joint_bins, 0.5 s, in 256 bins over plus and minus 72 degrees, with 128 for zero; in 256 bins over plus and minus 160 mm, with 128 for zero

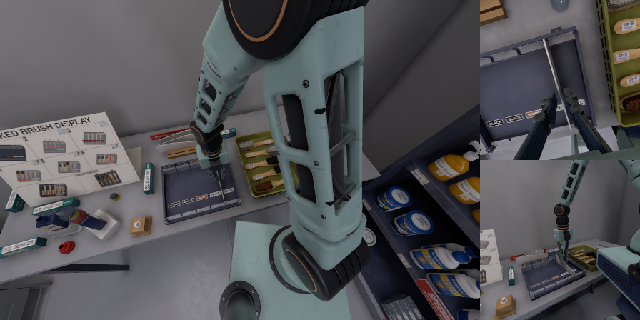R joints -37 27 9 128 -9 26 31, 293 265 74, 0 0 -100, 37 -93 0, 16. Torso joints 394. Base. Camera -11 143 695, 53 6 -85, 11 -99 0

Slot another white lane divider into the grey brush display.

133 127 136 113 126 146 106 30 128 128 128 128
